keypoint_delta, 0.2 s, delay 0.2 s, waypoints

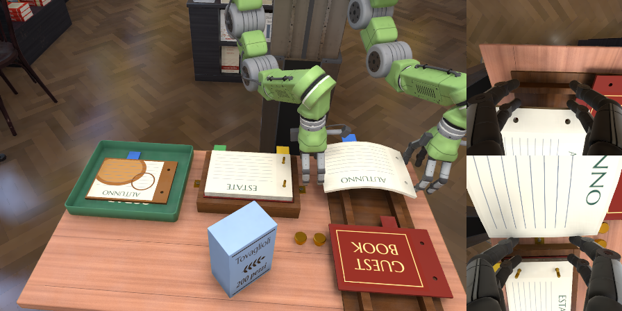R 207 662 639, 13 99 -2, -8 -1 -100, 80, tips 19 -48 147, 18 48 147, -18 48 147, -18 -48 147. L 485 663 613, -12 99 1, -8 0 -100, 79, tips 18 48 146, 18 -48 146, -18 -48 147, -18 48 147. Base. Camera 1609, 0 69 72, 100 0 0

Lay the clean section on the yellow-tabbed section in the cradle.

R460493505499499506499500497t499500500i500500500m500500500r500499500 L459492506500501494502501503t500500500i500500500m500501500r500501500 B500500500
